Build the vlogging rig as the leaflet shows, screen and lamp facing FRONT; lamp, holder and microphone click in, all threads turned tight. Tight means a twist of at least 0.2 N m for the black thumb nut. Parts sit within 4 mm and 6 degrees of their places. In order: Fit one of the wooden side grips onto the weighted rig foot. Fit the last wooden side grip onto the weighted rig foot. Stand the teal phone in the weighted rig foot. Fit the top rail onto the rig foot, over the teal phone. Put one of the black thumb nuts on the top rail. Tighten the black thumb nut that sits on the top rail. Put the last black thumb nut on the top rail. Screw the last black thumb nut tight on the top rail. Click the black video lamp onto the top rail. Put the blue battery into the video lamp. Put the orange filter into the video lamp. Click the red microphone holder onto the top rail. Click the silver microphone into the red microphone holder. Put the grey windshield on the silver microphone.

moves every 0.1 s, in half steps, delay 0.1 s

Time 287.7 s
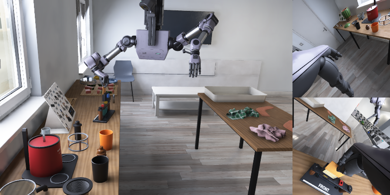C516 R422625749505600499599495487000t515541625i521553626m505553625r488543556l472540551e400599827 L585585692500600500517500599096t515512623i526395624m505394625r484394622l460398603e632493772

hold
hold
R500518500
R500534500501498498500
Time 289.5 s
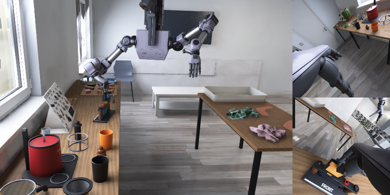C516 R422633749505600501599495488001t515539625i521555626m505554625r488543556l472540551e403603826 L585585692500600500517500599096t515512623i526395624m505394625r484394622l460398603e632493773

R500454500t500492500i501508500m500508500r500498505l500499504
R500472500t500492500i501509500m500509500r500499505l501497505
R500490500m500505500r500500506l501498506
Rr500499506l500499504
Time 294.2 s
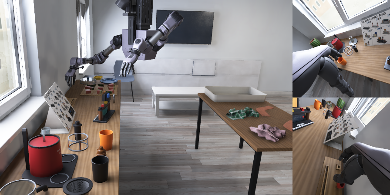C516 R339640815501600497471498404047t515516625i523577626m505578625r489540566l473538559e391595907 L473585678500600500565500576096t515512623i526395624m505394625r484394622l460398603e554493724

R458528507502564500500
R458528505502562502500
R458528507502564502500
R458528507502564500500
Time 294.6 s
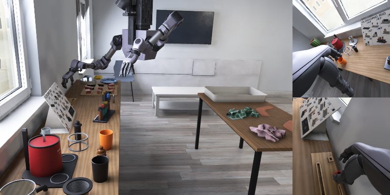C516 R330647817500600498428499431047t515516625i523577626m505578625r489540566l473538559e401610895 L473585678500600500565500576096t515512623i526395624m505394625r484394622l460398603e554493724

R458528507502564500500
R458530507502564500500
R462538507502560500500
R466546505504552500500
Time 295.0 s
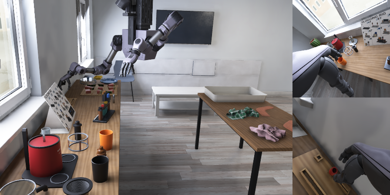C516 R321653819500600499405500470047t515516625i523577626m505578625r489540566l473538559e404618880 L473585678500600500565500576096t515512623i526395624m505394625r484394622l460398603e554493724

R480548503504532500500
R492542500502514502500
R498526502
hold
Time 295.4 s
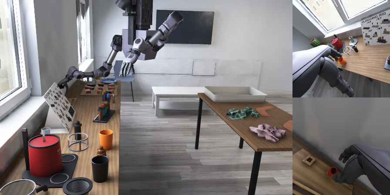C516 R317661820500600500401500489047t515516625i523577626m505578625r489540566l473538559e406620873 L473585678500600500565500576096t515512623i526395624m505394625r484394622l460398603e554493724

R500502500500500500500
hold
R500502500
R500514498
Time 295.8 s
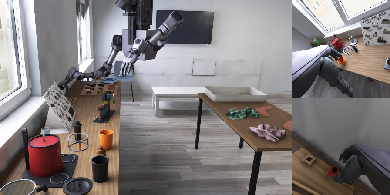C516 R317663820500600500401500489047t515516625i523577626m505578625r489540566l473538559e406620873 L473585678500600500565500576096t515512623i526395624m505394625r484394622l460398603e554493724

R502528498
R502536498
R502538500
R500536500
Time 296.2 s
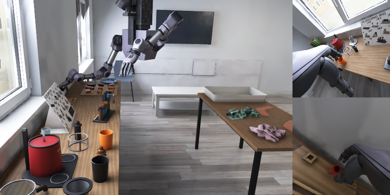C516 R317668819500600500401500489047t515516625i523577626m505578625r489540566l473538559e408621871 L473585678500600500565500576096t515512623i526395624m505394625r484394622l460398603e554493724

R500528500
R500516500
hold
hold
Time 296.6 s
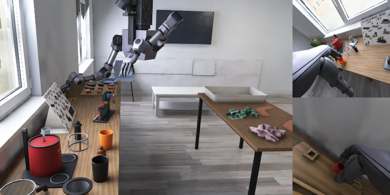C516 R317673819500600500401500489047t515516625i523577626m505578625r489540566l473538559e409621870 L473585678500600500565500576096t515512623i526395624m505394625r484394622l460398603e554493724

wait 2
Rt500504500i500496500m500498500
Rt500507500i499493500m500495500
Rm500495500
Rt500506500i499493500m500495500
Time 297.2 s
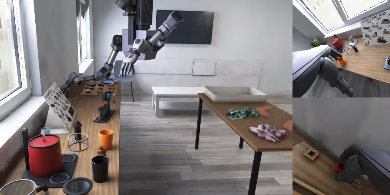C516 R317673819500600500401500489036t515521625i523572626m505574625r489540566l473538559e409621870 L473585678500600500565500576096t515512623i526395624m505394625r484394622l460398603e554493724

Rt500505500i499493500m500495500
Rt500505500i499493500m500495500
Rt500502500i500497499m500495500
Rt500500499m500495500
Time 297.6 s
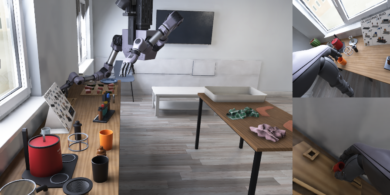C516 R317673819500600500401500489028t515524625i522567626m505568625r489540566l473538559e409621870 L473585678500600500565500576096t515512623i526395624m505394625r484394622l460398603e554493724

Rm500495500
Rt501512498i499493499m500497499
Rt503533490i499484496m500489495r500500498l500500498
Rt505541483i498480493m500484492r500500497
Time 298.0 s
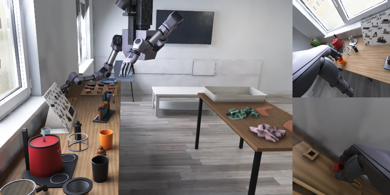C516 R317673820500600500401500489026t515525625i522565626m505566626r489540566l473538559e409621870 L473585678500600500565500576096t515512623i526395624m505394625r484394622l460398603e554493724

R500496500i498479492m500483492l500500497
R500476500t506539483i498477491m500481491r500500497
R500454500500498500500m500480490r500500497l500500498
R506442502500484500500t506540482i498476491m500479490l500500498
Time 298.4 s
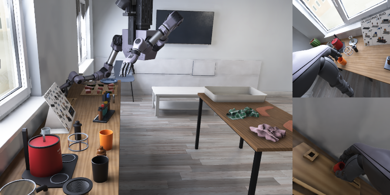C516 R317668819500600500401500489023t514527624i522565626m505566625r489540562l473538556e408621871 L473585678500600500565500576096t515512623i526395624m505394625r484394622l460398603e554493724

R516444504500466498500t506541481r500500497l500500498
R526450505500450498500t507544478i498475490m500478490l500500498
R530458505500440500500t508548474i498473488m500476488r500501497l500501498
R532462505500434500500t508550472i498472487m500475487l500501498
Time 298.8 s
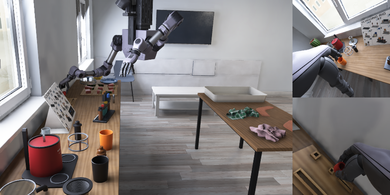C516 R321659820500600500407500463023t514527624i522565626m505566625r489540559l473538554e406618881 L473585678500600500565500576096t515512623i526395624m505394625r484394622l460398603e554493724

R532464505500434498500r500501498l500501498
R532464503498436498500t509549472r500501498
R532464505498436498500
R532462505498434498500i498473488r500501499l500501499
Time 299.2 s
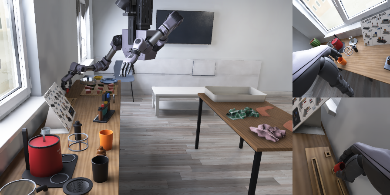C516 R329651821500600501439500421023t512527624i522564625m505566625r488542556l473539552e398604901 L473585678500600500565500576096t515512623i526395624m505394625r484394622l460398603e554493724

R530462505498434498500
R532464505498434498500
R530464505500436500500
R532462505500434500500
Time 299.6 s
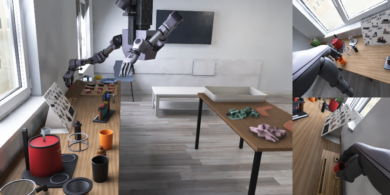C516 R335644822500600500476500403023t512527624i522564625m505566625r488542556l472540551e390591909 L473585678500600500565500576096t515512623i526395624m505394625r484394622l460398603e554493724

R530462505500436498500
R530462505498436498500t512549472
R530462505498434498500
R530462505500434498500
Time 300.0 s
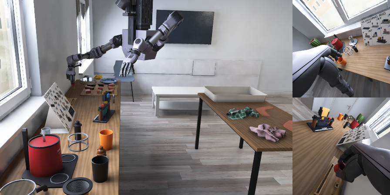C516 R342636823499600500522500402023t514527624i522564625m505566625r488542556l472540551e382579911 L473585678500600500565500576096t515512623i526395624m505394625r484394622l460398603e554493724

R530462505500436498500
R530466505500438498500
R526468505500442498500
R522474501500454498500
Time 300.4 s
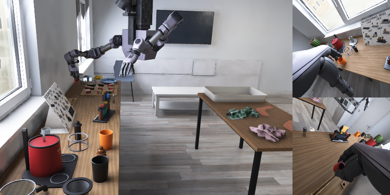C516 R349628824500600500567500425023t517527625i522565626m505565625r488542556l472540551e379582904 L473585678500600500565500576096t515512623i526395624m505394625r484394622l460398603e554493724

R514480502502468500500
R508490502502484500500
R502496500t506549472i498471487
hold
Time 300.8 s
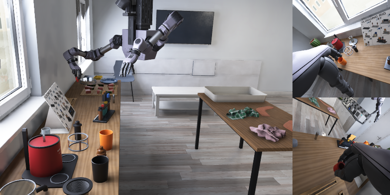C516 R351625824500600500577500436023t517527625i522565626m505565625r488542556l472540551e379585901 L473585678500600500565500576096t515512623i526395624m505394625r484394622l460398603e554493724

hold
hold
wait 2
R500500498
hold
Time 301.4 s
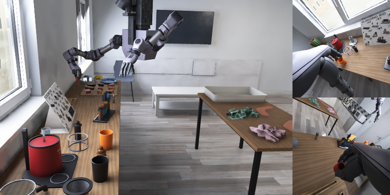C516 R351625824500600500577500436023t515527624i522565626m505565625r488542556l472540551e379585901 L473585678500600500565500576096t515512623i526395624m505394625r484394622l460398603e554493724

hold
hold
B500503504
B501510514
B501520528
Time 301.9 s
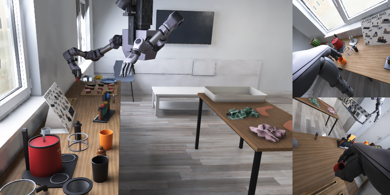C516 R352625823500600500577500437023t515527624i522565626m505565625r488542556l472540551e379585900 L475585678500600500565500576096t515512623i526395624m505394625r484394622l460398603e555493724

B502531542
B502540554
B502548565
B501552571
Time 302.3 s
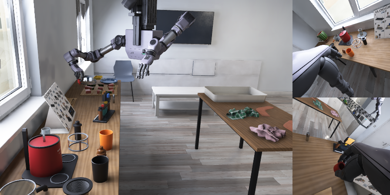C516 R364625795500600500585500447023t515527624i522565626m505565625r488542556l472540551e380585879 L505585667500600500554500584096t515512623i526395624m505394625r484394622l460398603e576493723

B501555576
B501555577
Rt506549472 B501553573
B501548566
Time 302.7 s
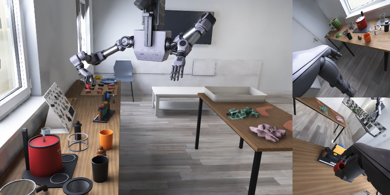C516 R397625749500600501595500470023t515527624i522565626m505566625r488542556l472540551e394585830 L565585660500600500532500595096t515512623i526395624m505394625r484394622l460398603e624493732

R499500502 B501541557
B501533546
R499500502 B501522531
B501512517
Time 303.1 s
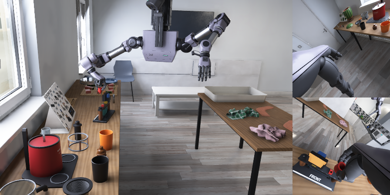C516 R421626728500600501599500483023t511528624i522564625m505566625r488542556l472540551e406585807 L599585662500600500519500598096t515512623i526395624m505394625r484394622l460398603e647493742

hold
hold
Rt512549473i498473488
hold
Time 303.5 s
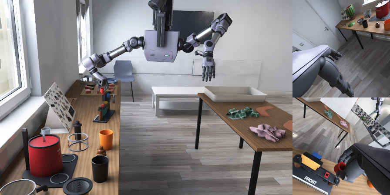C516 R422626726500600500599500484023t511528624i522564625m505567625r488542556l472540551e407585806 L601585662500600500518500598096t515512623i526395624m505394625r484394622l460398603e648493743

hold
R500522500
R502546501499498497500
R504568502498498495500
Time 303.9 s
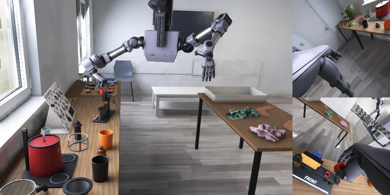C516 R422628726500600500599500484023t514527624i522564625m505566625r488542556l472540551e407586806 L601585662500600500518500598096t515512623i526395624m505394625r484394622l460398603e648493743

R499576502497498496500
R499566502
R500548500
R500524500
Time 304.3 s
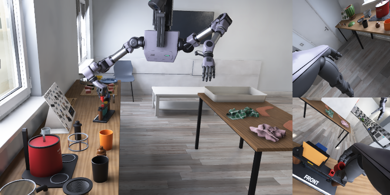C516 R422643727503600499599497485023t514527624i522564625m505566625r488542556l472540551e414595805 L601585662500600500518500598096t515512623i526395624m505394625r484394622l460398603e648493743

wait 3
R500500500
hold
R497500501
hold
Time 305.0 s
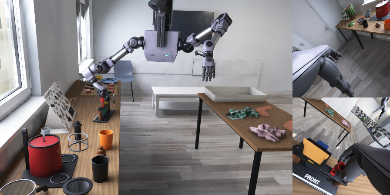C516 R422645727502600499599498485023t514527624i522564625m505566625r488542556l472540551e415597805 L601585662500600500518500598096t515512623i526395624m505394625r484394622l460398603e648493743

hold
hold
R502506501501504498500
R504512502501508498500
R504514502
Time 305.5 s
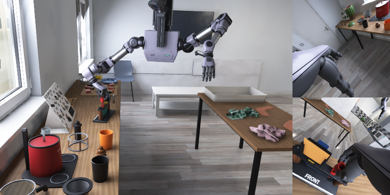C516 R422645727503600500599497484023t514527624i522564625m505566625r488542556l472540551e415597806 L601585662500600500518500598096t515512623i526395624m505394625r484394622l460398603e648493743

R500514500
R499512497
R500512500
R501516503
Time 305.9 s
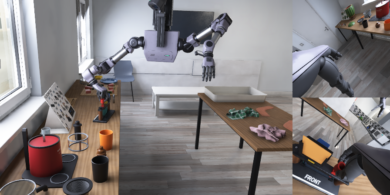C516 R422648727503600499598497482023t514527624i522564625m505566625r488542556l472540551e417599806 L601585662500600500518500598096t515512623i526395624m505394625r484394622l460398603e648493743

R501520503
hold
Rt510550472i498472488
R504512502502500501500
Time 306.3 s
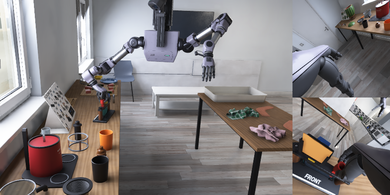C516 R422649727503600499598497482023t514527624i522564625m505566625r488542556l472540551e417599805 L601585662500600500518500598096t515512623i526395624m505394625r484394622l460398603e648493743

hold
hold
R502516505
R500524504
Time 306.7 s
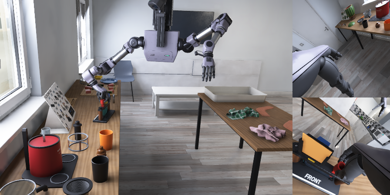C516 R422649727503600500598497482023t515527624i522564625m505565624r488542556l472540551e417600805 L601585662500600500518500598096t515512623i526395624m505394625r484394622l460398603e648493743

R500528504t506550472m500477489
R499530506
R501530507
R499522506
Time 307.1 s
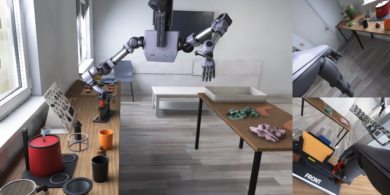C516 R422651727503600499598497482022t515528624i522564625m505566624r488542556l472540551e418601805 L601585662500600500518500598096t515512623i526395624m505394625r484394622l460398603e648493743

hold
hold
R500514504
R500506504
R501502503
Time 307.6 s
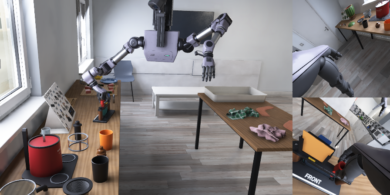C516 R422651727503600499598497482022t514528624i522564625m505566624r488542556l472540551e418601805 L601585662500600500518500598096t515512623i526395624m505394625r484394622l460398603e648493743

R501498503
R501496503500500500500
R499496502
R500494500
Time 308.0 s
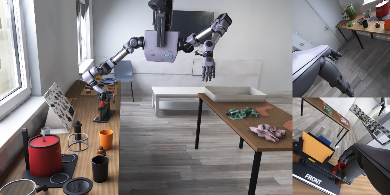C516 R422650727503600500598497481022t514528624i522564625m505566625r488542556l472540551e418600806 L601585662500600500518500598096t515512623i526395624m505394625r484394622l460398603e648493743

hold
R500496500
Rt509549472i498473488m500475488
Rt507539482i498479492m500480491
R500498500t502515496i499493498m500493498
Rt500499500i500501500m500500501
Rm500501500
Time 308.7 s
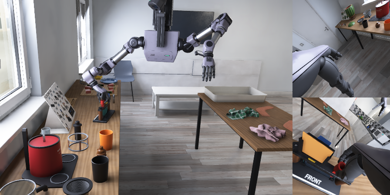C516 R423650727503600499598497482024t513526624i522565626m505567625r488542556l472540551e418600805 L601585662500600500518500598096t515512623i526395624m505394625r484394622l460398603e648493743

R500496500i500501500
R500480500t500500499m500501499
R499460502t500498499i500502499m500503499
R490442506500504500500t501494500i501506500m500507500r500499503l500499502
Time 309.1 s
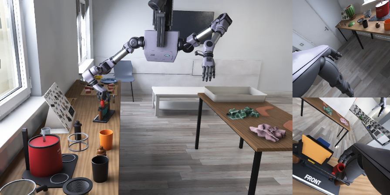C516 R423646727503600500598497482029t513524624i522567626m505569625r488542556l472540551e416598806 L601585662500600500518500598096t515512623i526395624m505394625r484394622l460398603e648493743

R481432510502510501500t501492500i501509500m500510500r500498506l500498505
R469426515502514501500t501492500i501510500m500511500r500498508l501498506
R466430520500516500500m500506500l500499505
R470444518500514500500t501498500m500502500r500500504l500500504
